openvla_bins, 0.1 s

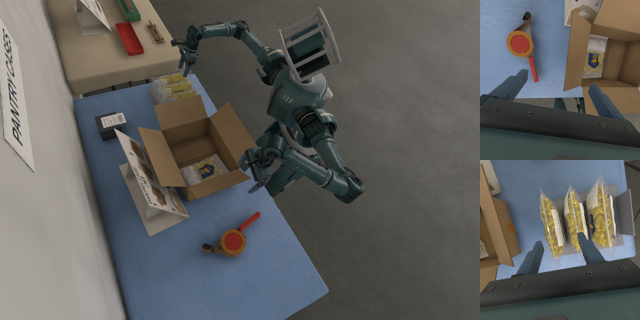R -301 -471 1488, -41 66 63, -44 -75 49, 62. L 24 59 1050, -40 47 78, -31 -88 37, 110. Base. Camera 1240, 11 -58 -81

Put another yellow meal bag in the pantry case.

121 116 143 128 128 128 143 128 128 128 128 128 128 255 128 128 128
